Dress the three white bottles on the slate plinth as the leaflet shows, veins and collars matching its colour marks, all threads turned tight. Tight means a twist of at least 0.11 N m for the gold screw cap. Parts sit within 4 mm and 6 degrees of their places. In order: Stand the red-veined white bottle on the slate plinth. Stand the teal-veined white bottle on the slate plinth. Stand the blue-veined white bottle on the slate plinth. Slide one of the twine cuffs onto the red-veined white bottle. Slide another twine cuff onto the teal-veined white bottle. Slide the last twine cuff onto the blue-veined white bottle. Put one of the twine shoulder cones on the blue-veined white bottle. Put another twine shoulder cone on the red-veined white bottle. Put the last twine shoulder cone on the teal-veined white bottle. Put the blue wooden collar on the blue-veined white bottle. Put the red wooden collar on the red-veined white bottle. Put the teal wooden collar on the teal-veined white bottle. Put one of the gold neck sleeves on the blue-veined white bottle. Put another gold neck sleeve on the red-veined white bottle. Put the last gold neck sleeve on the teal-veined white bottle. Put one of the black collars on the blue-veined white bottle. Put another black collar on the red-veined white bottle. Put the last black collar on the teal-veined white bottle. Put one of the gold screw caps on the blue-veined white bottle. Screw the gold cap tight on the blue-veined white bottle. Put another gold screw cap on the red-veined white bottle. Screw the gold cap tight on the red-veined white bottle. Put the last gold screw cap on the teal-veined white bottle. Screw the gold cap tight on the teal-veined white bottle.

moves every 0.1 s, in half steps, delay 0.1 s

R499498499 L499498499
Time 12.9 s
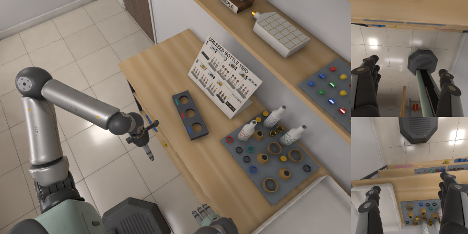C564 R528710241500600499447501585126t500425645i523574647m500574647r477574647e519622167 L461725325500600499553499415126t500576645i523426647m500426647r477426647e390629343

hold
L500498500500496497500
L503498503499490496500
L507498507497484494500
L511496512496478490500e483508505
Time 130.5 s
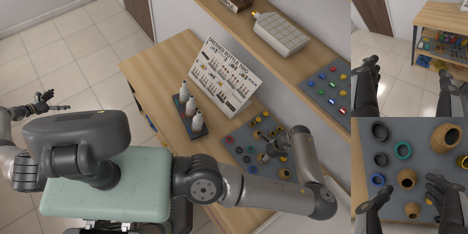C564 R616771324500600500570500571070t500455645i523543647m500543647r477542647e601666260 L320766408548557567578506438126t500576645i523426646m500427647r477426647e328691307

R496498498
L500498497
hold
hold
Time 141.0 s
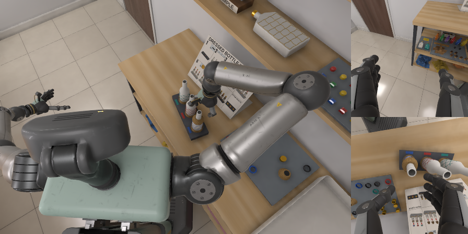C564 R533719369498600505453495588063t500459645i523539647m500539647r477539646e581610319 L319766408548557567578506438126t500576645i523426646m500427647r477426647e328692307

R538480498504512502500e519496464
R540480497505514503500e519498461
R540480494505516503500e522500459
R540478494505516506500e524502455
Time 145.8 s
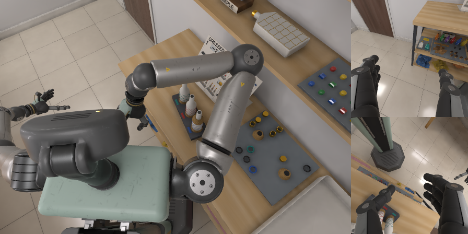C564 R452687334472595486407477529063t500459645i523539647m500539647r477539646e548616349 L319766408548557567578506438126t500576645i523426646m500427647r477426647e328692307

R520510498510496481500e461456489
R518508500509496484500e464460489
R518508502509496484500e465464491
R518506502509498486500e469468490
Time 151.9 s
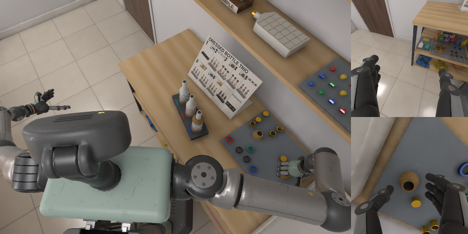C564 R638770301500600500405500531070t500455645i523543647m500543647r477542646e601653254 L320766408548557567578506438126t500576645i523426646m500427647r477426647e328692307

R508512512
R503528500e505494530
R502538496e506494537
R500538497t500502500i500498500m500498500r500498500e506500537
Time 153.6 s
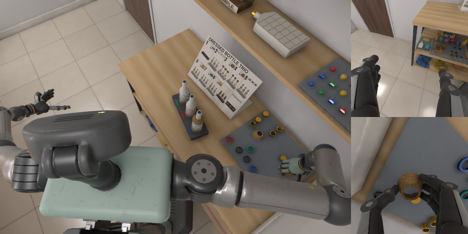C564 R638767304500600500405500531048t500469644i523528646m500535647r477527646e602649256 L320766408548557567578506438126t500576645i523426646m500427647r477426647e328692307

R418474565r500498500
R407478573t500508499r500498500
R404478572
R402474571501500501500
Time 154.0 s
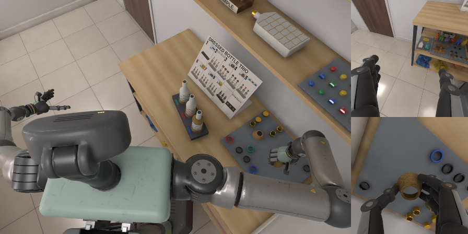C564 R622760317500600500405500530048t500469645i523526646m500534647r477526646e602649257 L320766408548557567578506438126t500576645i523426646m500427647r477426647e328692307

R404468570t500509498i500498499m500488498r500498499
R405464568
R407460567
R405456568500500503500
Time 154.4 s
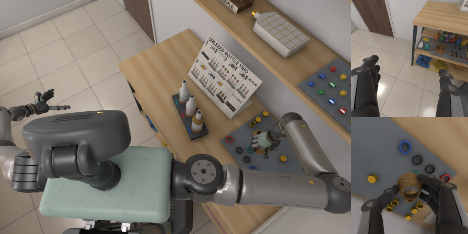C564 R601754332500600500405500530047t500469645i523525646m500534647r477526646e603650266 L320766408548557567578506438126t500576645i523426646m500427647r477426647e328692307

R411454566
R411450566
R410446564
R411444563e489490590
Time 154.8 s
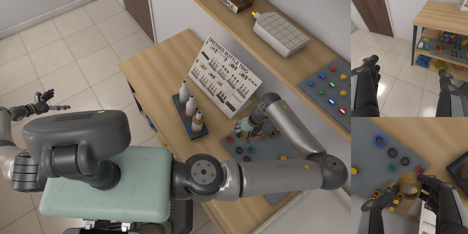C564 R580743347500600500405500530047t500469645i523525645m500534647r477526646e604651281 L320766408548557567578506438126t500576645i523426646m500427647r477426647e328692307

R414444563e482474594 Le503496506
R413440564e473456599
R413438562e468446596
R416438559e461434588
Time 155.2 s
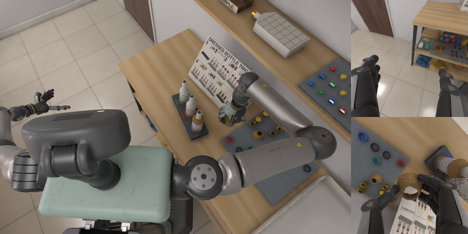C564 R561731361500600500405500530047t500469645i523525645m500534647r477526646e599645301 L320766408548557567578506438126t500576645i523426646m500427647r477426647e328692307

R414438560500500503500e447420588
R419438559e437412580
R417436560e425408575
R419440559e424428568
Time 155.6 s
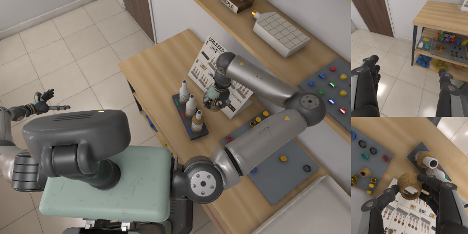C564 R542717375500600500405500531047t500469645i523525645m500534647r477526646e588628320 L320766408548557567578506438126t500576645i523426646m500427647r477426647e328692307

R420448558e420438561
R425460554e423454555
R442486541e441482545
R463512528
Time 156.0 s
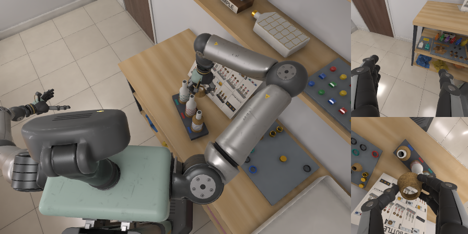C564 R523706387500600499405500531047t500469645i523525645m500534647r477526646e571614333 L319766408548557567578506438126t500576645i523426646m500427647r477426647e328692307

R482528513
R497532503
R503520497
hold
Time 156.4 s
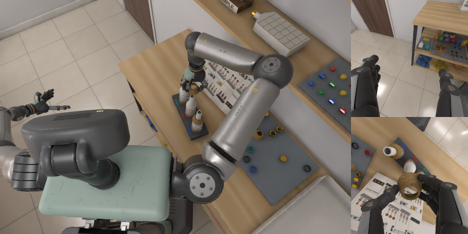C564 R518711392499600499405500531047t500469645i523525645m500534647r477526646e566616338 L319766408548557567578506438126t500576645i523426646m500427647r477426647e328692306

R500500497i500500501
hold
hold
hold
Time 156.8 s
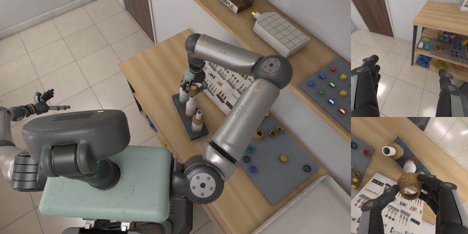C564 R518712391499600500405499531047t500469645i523525646m500534647r477526646e566617338 L319766408548557567578506438126t500576645i523426646m500427647r477426647e328692306

R504498496
R506498495
hold
hold
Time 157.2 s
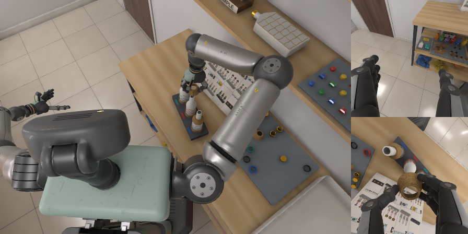C564 R518712391499600500405499531047t500469645i523525646m500534647r477526646e567617338 L319766408548557567578506438126t500576645i523426646m500427647r477426647e328692306

hold
R500520497
R499542496497500500500
R502552496496500501500
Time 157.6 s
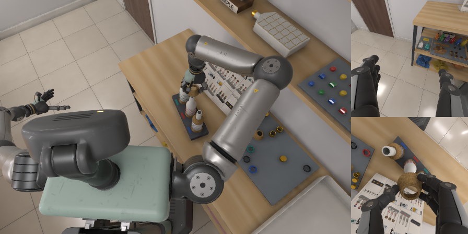C564 R518715391499600499405500531047t500469645i523525646m500534647r477526646e567618339 L319766408548557567578506438126t500576645i523426646m500427647r477426647e328692306

R502552496
R502550496499500501500e492524515
R502548496e492522515
R500538497e492518512
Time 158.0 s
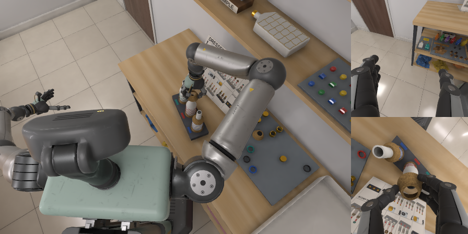C564 R518727391499600497405500531047t500469645i523525646m500534647r477526646e566624342 L319766408548557567578506438126t500576645i523426646m500427647r477426647e328692306

R502530496e495518510
R503526497
R501526499
R503536497
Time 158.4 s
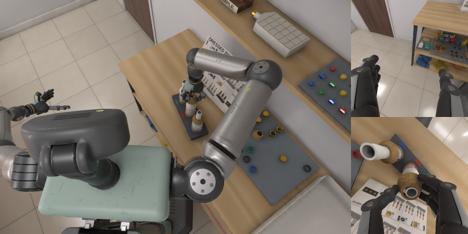C564 R518734391498600497405499531047t500469645i523525646m500534647r477526646e565628344 L319766408548557567578506438126t500576645i523426646m500427647r477426647e328692307

R503546497
R503552497
R503548497t500507498m500491498r500499500
R502532496t500502500m500497500
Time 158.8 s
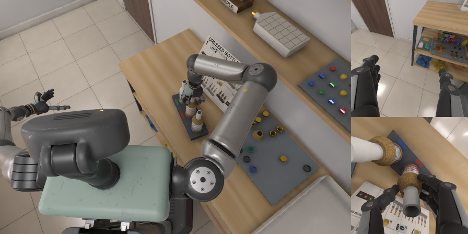C564 R518744391498600497405499531047t500469645i523525646m500534647r477526646e564633346 L319766408548557567578506438126t500576645i523426646m500427647r477426647e328692307

R503516497t500499500m500501500r500501500
Ri500501500
Rt500499500i500501500r500501500
Rt500498500i500502500m500501500r500501500
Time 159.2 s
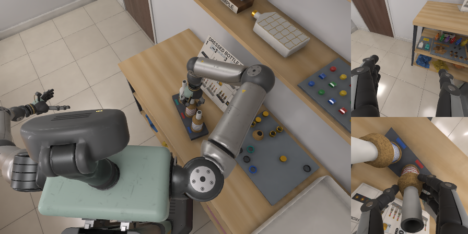C564 R517747391498600497405499530051t500468645i523526646m500536647r477527646e564636346 L319766408548557567578506438126t500576645i523426646m500427647r477426647e328692307

Rt500496500i500504500m500502500r500503500
Rt500493500i500510500m500506500r500509501
Rt500492500i500515500m500508500r500513501
Rt500494500m500507499r500512501
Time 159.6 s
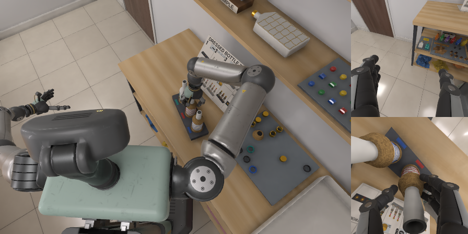C564 R518747391498600497405499530058t500464645i523532646m500540647r477533646e564636346 L319766408548557567578506438126t500576645i523426646m500427647r477426647e328692307

R500498497i500505500m500503499r500505500
R499496499m500498500
R499492499i500498500m500496500r500498500
Rm500496500
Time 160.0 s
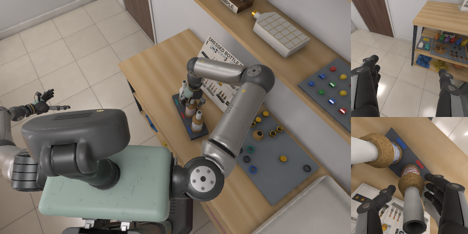C564 R517747391498600497405499531066t500460645i523540647m500544647r477540647e564636346 L319766408548557567578506438126t500576645i523426646m500427647r477426647e328692307

Rm500496500r500499500
hold
hold
R501472499e496480498
R501442499e500462492
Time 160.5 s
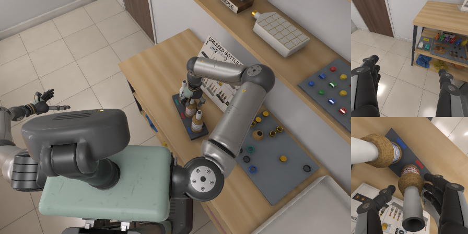C564 R517747391498600497405499531062t500460645i523539647m500539647r477539647e564636346 L319766408548557567578506438126t500576645i523426646m500427647r477426647e328692307

R501418499e504454486
R499406496t500498500i500501500m500502500r500502500e504450483
R496404493500496500500t500496500i500504500m500504500r500504500
R488412487500492500500
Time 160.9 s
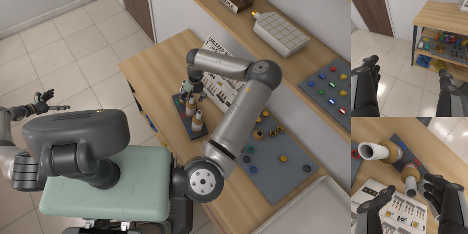C564 R517731391498600497405499531062t500459645i523539647m500539647r477539647e565626343 L319766408548557567578506438126t500576645i523426646m500427647r477426647e328692306

R469434466500488500500i500503500
R449454446500484500500
R435482424500482500500e486482502
R427506407500482500500e482492510
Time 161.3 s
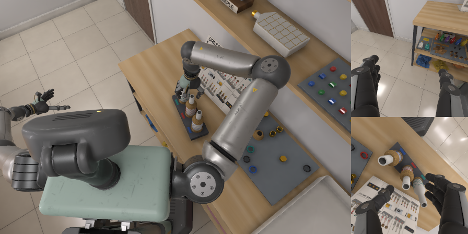C564 R511716384499600498402499522069t500456645i523543647m500543647r477543647e566618340 L319766408548557567578506438126t500576645i523426646m500427647r477426647e328692307

R432528397499482501500e482506516
R448544396499482501500e483518520
R470560398499482501500e490530519
R494570403501482501500e501540516
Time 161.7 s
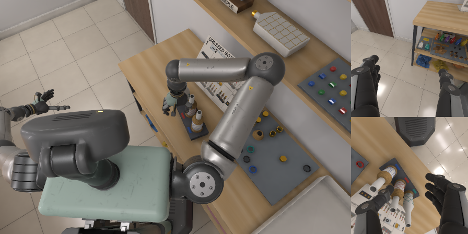C564 R497721363500600498400500508069t500456645i523543647m500543647r477543647e562619342 L319766408548557567578506438126t500576645i523426646m500427647r477426647e328692307

R530572417501482501500e520546501
R559572428500482503500
R584566449501484501500e583570455
R603560465500486500500e600578429
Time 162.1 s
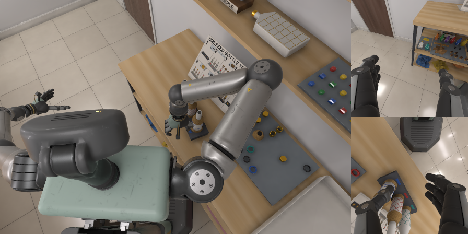C564 R502737346499600499400499494069t500456645i523543647m500543647r477543647e567628342 L319766408548557567578506438126t500576645i523426646m500427647r477426647e328692307

R613550479500486500500e600570405
R617544490501488499500e590556393
R618538500501488499500e576548387 Le500502503
R619530507501488499500
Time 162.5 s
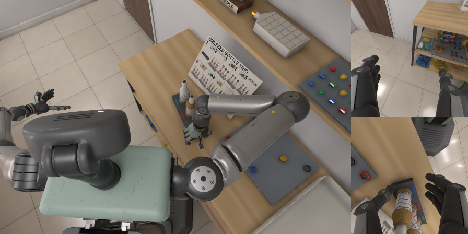C564 R526749341499600499401499484069t500456645i523543647m500543647r477543647e589643322 L320766408548557567578506438126t500576645i523426646m500427647r477426647e328692307

R624528510501490499500
R620526514501490499500
R624524518501490499500
R623520521501490499500
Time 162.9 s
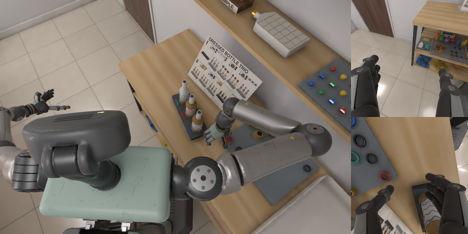C564 R552755344499600499403499476069t500456645i523543647m500543647r477543647e600649299 L320766408548557567578506438126t500576645i523426646m500427647r477426647e328692307

R622516522501490499500
R620516524500490497500
R622516525500490497500
R622514528501490499500
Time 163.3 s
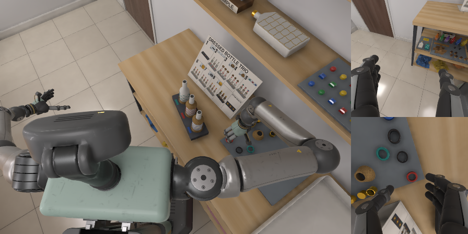C564 R579759349499600499405499469069t500456645i523543647m500543647r477543647e602651290 L320766408548557567578506438126t500576645i523426646m500427647r477426647e328692307

R619514528503488497500
R613514528502488496500
R601516526500486497500
R578518521501486499500
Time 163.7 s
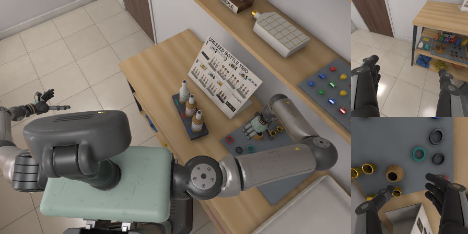C564 R604763356499600499408499462069t500456645i523543647m500543647r477543647e602652293 L320766408548557567578506438126t500576645i523426646m500427647r477426647e328692307

R546524513501490499500
R518528502500494497500
R503520497
R497504497501500499500
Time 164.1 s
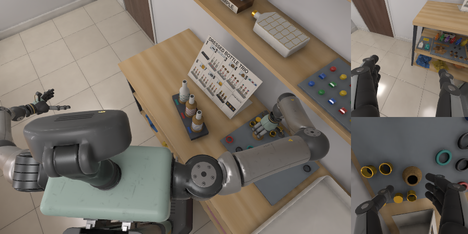C564 R615769360499600499411499454069t500456645i523543647m500543647r477543647e600654300 L320766408548557567578506438126t500576645i523426646m500427647r477426647e328692306

R499498499
hold
hold
Re499508499
